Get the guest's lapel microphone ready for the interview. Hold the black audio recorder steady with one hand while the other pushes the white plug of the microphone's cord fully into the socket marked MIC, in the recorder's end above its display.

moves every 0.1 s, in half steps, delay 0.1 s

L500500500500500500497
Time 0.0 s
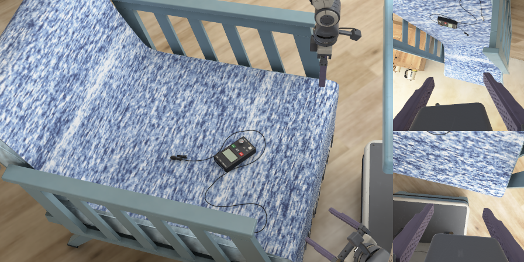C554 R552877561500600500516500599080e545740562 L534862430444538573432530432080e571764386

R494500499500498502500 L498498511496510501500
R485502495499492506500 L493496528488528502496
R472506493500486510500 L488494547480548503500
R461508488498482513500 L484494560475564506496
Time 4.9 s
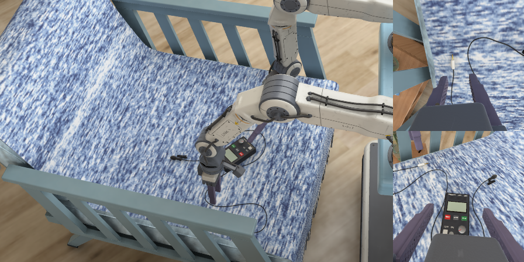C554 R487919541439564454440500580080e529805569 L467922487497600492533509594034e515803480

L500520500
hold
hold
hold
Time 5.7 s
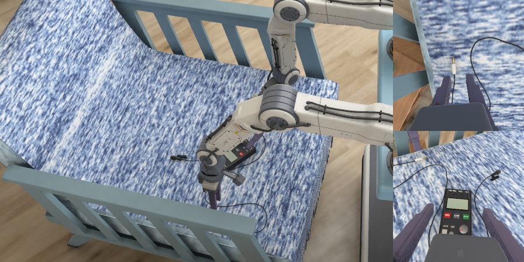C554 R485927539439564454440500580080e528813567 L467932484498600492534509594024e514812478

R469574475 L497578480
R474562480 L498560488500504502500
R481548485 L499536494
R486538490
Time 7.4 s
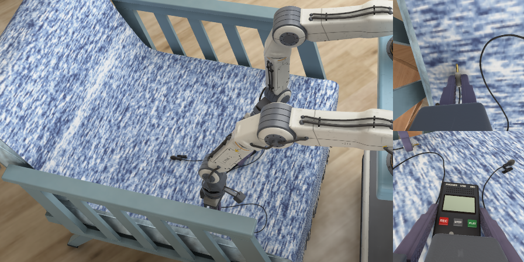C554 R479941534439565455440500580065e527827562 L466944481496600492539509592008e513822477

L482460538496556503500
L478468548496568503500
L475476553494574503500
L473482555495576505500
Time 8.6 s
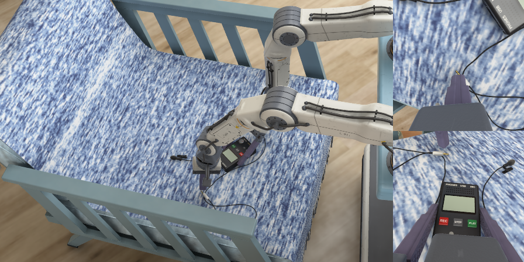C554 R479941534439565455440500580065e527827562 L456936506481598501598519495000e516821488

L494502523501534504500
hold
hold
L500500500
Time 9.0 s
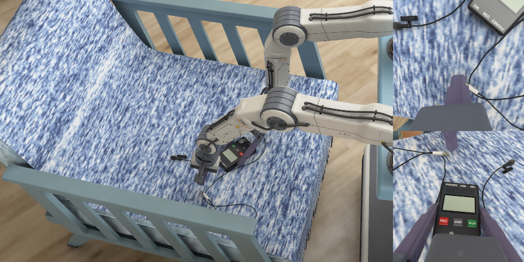C554 R479941534439565455440500580065e527827562 L455936509480598504596520480000e516822488

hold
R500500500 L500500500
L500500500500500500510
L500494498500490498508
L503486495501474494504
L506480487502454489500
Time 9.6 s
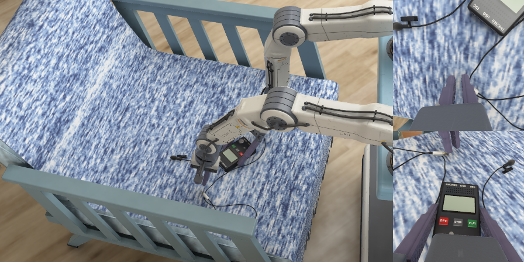C554 R479941534439565455440500580065e527827562 L455936509481598504596520483006e516821488

L508482476504438485517
L511490468503428481500
L512500465503424481508
L513512467503424481500
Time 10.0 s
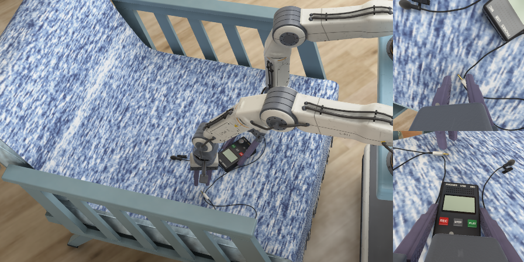C554 R479941534439565455440500580065e527827562 L456934506486599501599513511023e516821487

L511522472503428481500
L508530478504440485500
L507538483502456489500
L506540489501472494500
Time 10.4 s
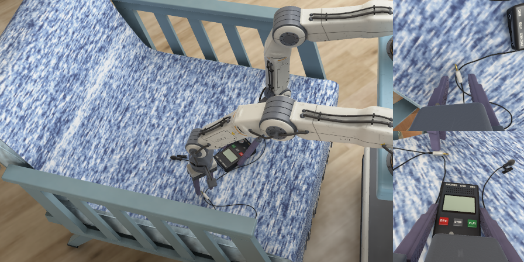C554 R479941534439565455440500580065e527827562 L458937501498600499586502552031e515829484

L503540493501486496503
L502530498
hold
hold
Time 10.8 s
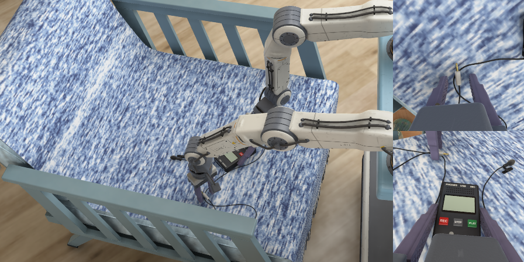C554 R479941534439565455440500580065e527827562 L459943500500600500581500559034e516837483

hold
hold
hold
hold
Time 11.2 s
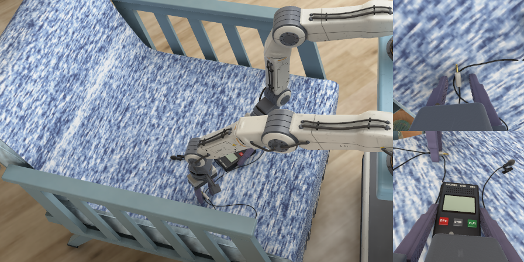C554 R479941534439565455440500580065e527827562 L459943500500600500581500559034e516837483

R500500500500500500504 L500500500500500500494
hold
L500500500500500500494
L500500500500500500494
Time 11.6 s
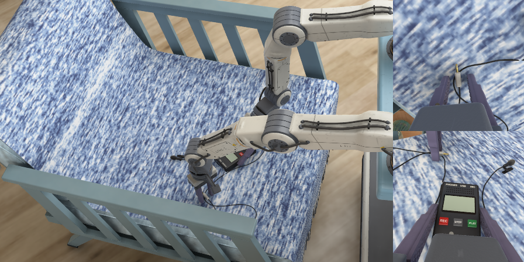C554 R479941534439565455440500580066e527827562 L459943500500600500581500559026e516837483

L500500500500500500494
L500500500500500500494
L500500500500500500494
L500500500500500500494
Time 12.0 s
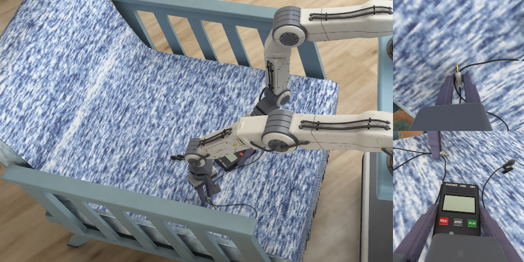C554 R479941534439565455440500580066e527827562 L459944500500600500581500559014e516837483

L500500500500500500495
L500500500500500500497
hold
hold
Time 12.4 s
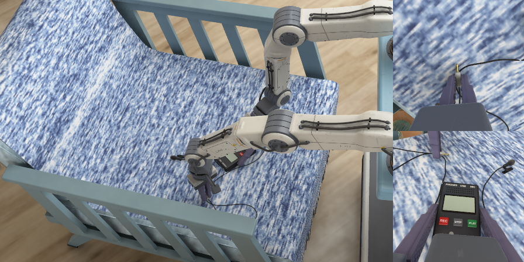C554 R479941534439565455440500580066e527827562 L459944500500600500581500559008e516837483

L500494502500504502497
L497478507498514502500
L494462511497528505500
L487456520495546507500
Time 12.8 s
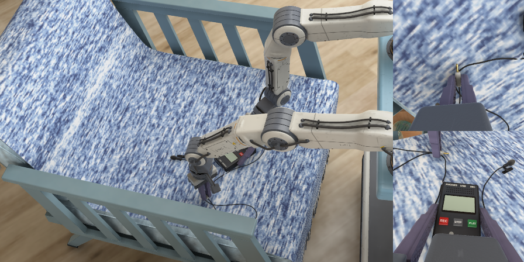C554 R479941534439565455440500580066e527827562 L458942500499600500583501556008e515835483

L486462527493560507500
L483472531493568509500
L484482535494572511500
L486490535496572511500
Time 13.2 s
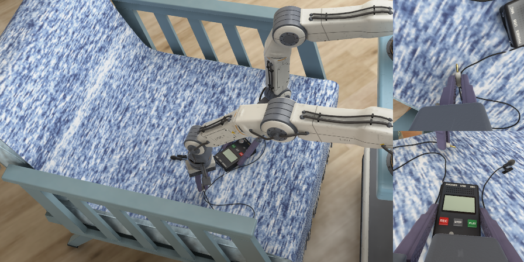C554 R479941534439565455440500580066e527827562 L456936504494600497596506526008e516830486

L486496537498572513500
L488500537498572513500
L488502539500574512500
L492506538502574512500
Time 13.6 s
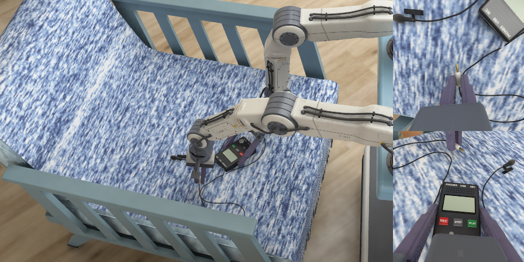C554 R479941534439565455440500580066e527827562 L454935510487599500598513486008e517828489

L494508538504574513500
L498512537504572513500
L503514538504572513500
L506518537506570511500
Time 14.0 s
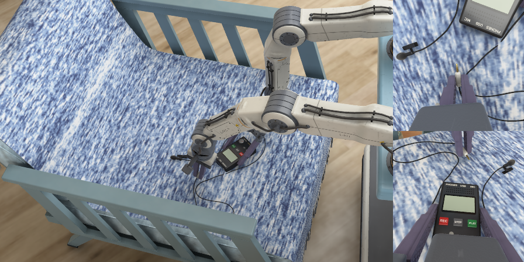C554 R479941534439565455440500580066e527827562 L453937517481598509581521445008e517827491

L512520536506564509500
L518520535505550507500
L524518534503534504500
L527514530502518502500
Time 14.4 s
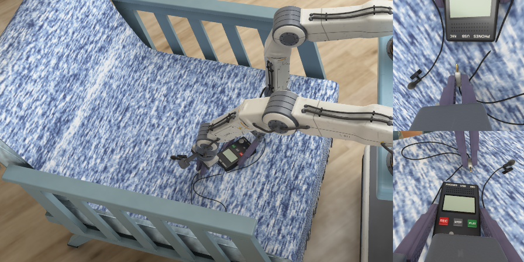C554 R479941534439565455440500580066e527827562 L456940523481597517559525424008e517829491

L524508520
L516504511
hold
hold
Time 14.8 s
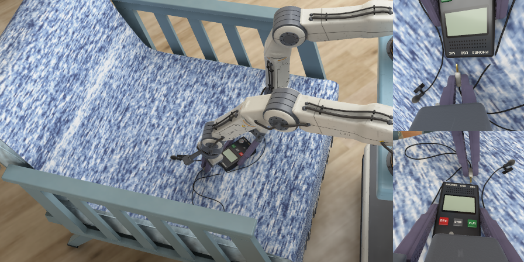C554 R479941534439565455440500580066e527827562 L459942526482597518557526422008e518828493

hold
L503498506
L508498509
L510498510
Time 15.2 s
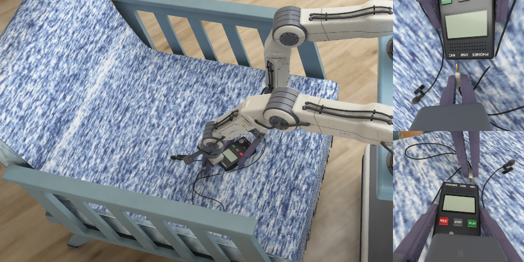C554 R479941534439565455440500580066e527827562 L459941526482597519557526422008e518828493

L512498510
L512498510
L514500510
hold
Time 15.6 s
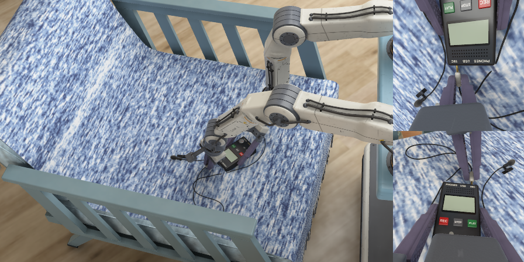C554 R480941534438565455441500580066e527827562 L461941528481596518557526422008e519826495

hold
hold
hold
L499502496
L492502491
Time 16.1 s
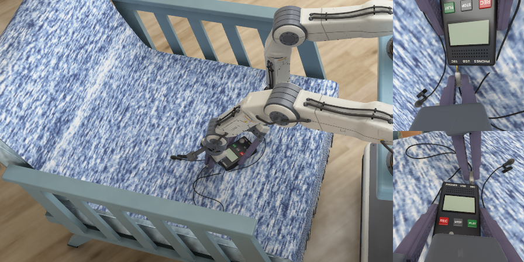C554 R480941535438565455441500581066e527827562 L461941528481596518557526422008e519826495

L490502490
hold
hold
hold
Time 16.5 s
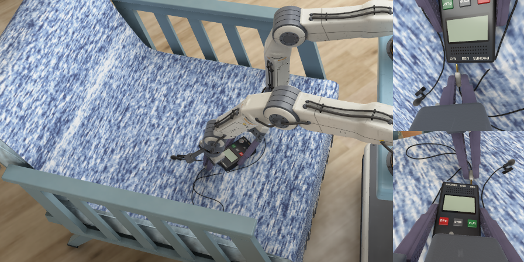C554 R480941534439565455440500580066e527827562 L460941527482597519557526422008e518827494

hold
L502500502
L505500505
hold
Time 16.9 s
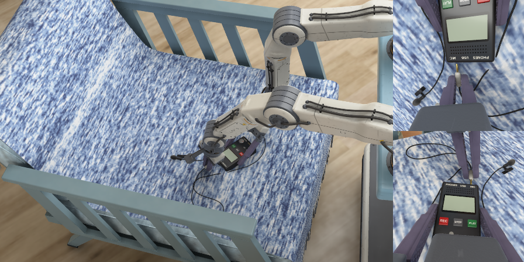C554 R480941534439565455440500580066e527827562 L460942527482597519557526422008e518827494

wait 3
L502500500
hold
L504500501
L505500503
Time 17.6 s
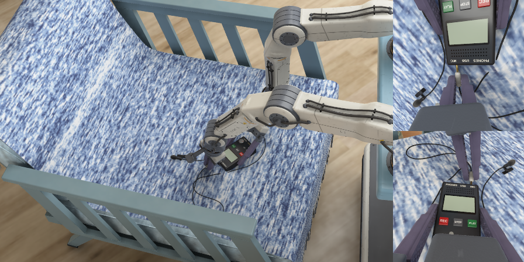C554 R479941534439565455440500580066e527827562 L461942527482597519557526422008e519827494

L507500507
L509500507
L509500507500502500500
hold
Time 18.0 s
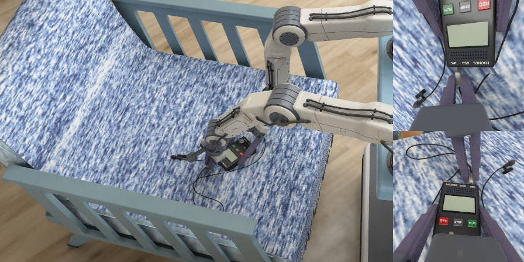C554 R480941534439565455441500580066e527827562 L461942528481597518557526422008e519827495

hold
hold
L507498505
R498500498 L512498508
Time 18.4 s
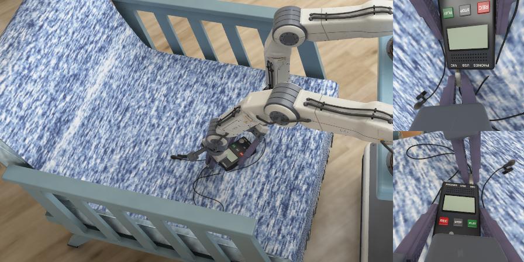C554 R480941534439565455440500580066e527827562 L462942528481596519556526422008e519826495

L514498510
R495500497 L516500511
L516500511
hold
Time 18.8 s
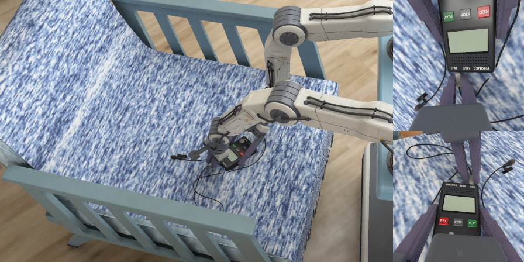C554 R480941535438565455441500581066e527827562 L463942529481596518556526421008e519825496

L512498508
L507498505
R495500497 L502498500
L495500495
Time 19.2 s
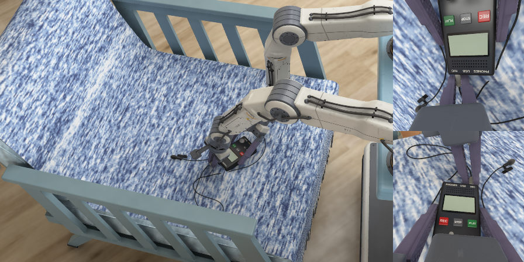C554 R480941535438565455441500581066e527827562 L464942530481596518556526421008e520825497

R498500498
hold
R500500500
L498498498
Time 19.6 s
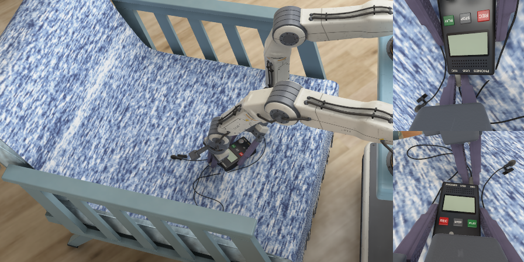C554 R479941534439565455440500580066e527827562 L463942529482597519556526421008e519826496

hold
hold
R500500502500500500514 L498498498500500500514
hold
R500500500
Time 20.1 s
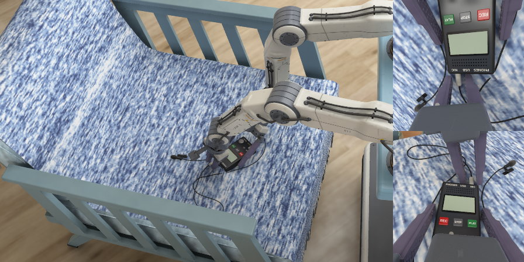C554 R479941534439565454440500580080e527827562 L463941529482597519556526421022e519826496

hold
R505486503 L504486497500500500507
R514462510 L507462495
R526430520 L510430490500500500533
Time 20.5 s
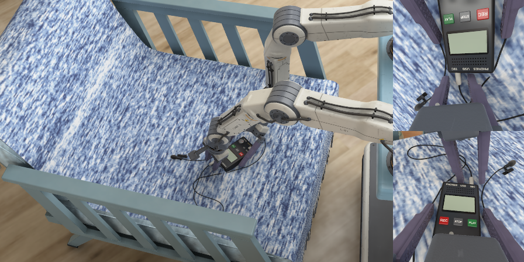C554 R480939535439564454440500580080e527825563 L463940529482597519556526421029e519823496

R539404528 L512402488
R544398531 L512392488
R542406529 L512400490
R532430523 L511426492
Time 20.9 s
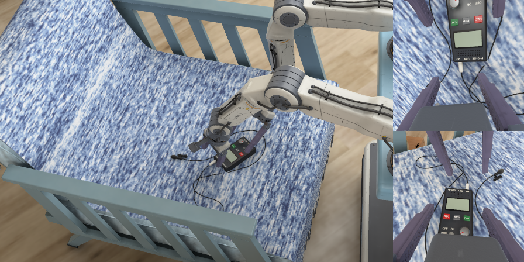C554 R486924539439565455440499580080e529810568 L465924527481596519556526422062e520806495

R518458513 L507456495
hold
hold
hold
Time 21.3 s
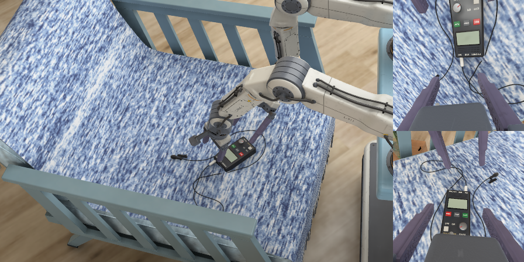C554 R489919541439565455440500580080e530804569 L466918526482597519556526422062e521801494

hold
hold
hold
hold
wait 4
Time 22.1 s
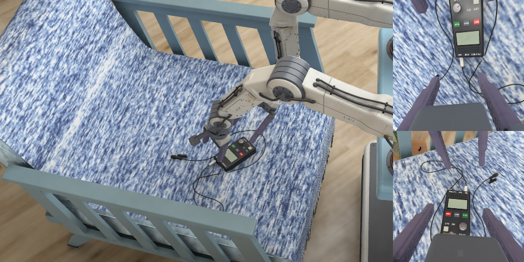C554 R489919541439565454440500580080e530804570 L466918526482597519556526421062e521801494

hold
hold
hold
hold
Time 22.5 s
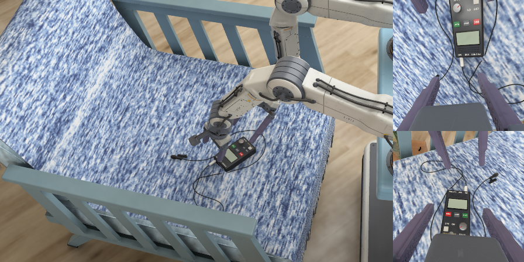C554 R489919541439565454440500580080e530804570 L466918526482597519556526421062e521801494

hold
hold
hold
hold
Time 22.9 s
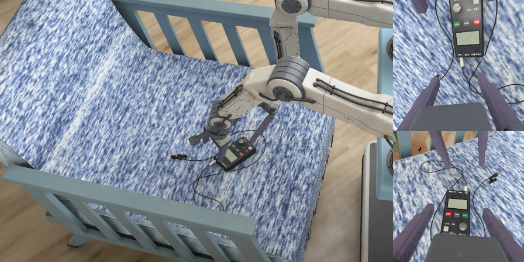C554 R489919541439565454440500580080e530804570 L466918526482597519556526421062e521801494

done
